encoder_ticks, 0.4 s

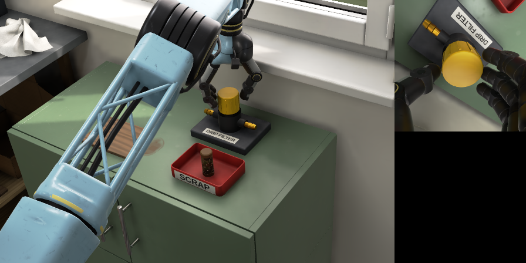R joints -6 69 27 45 -23 72 -105, 930 261 916, -6 6 -100, -63 77 8, 58, tips 0 -41 176, 30 40 178, 0 40 178, -30 39 178. Torso joints 530. Camera -159 -536 1815, 61 51 -60, 58 -81 -9
1985,2834,2360,2565,1792,2863,854,58,0,-41,176,30,40,178,0,40,178,-30,39,178,530

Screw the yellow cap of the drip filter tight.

1982,2841,2368,2552,1781,2878,794,57,0,-41,176,30,40,178,0,40,178,-30,38,178,530
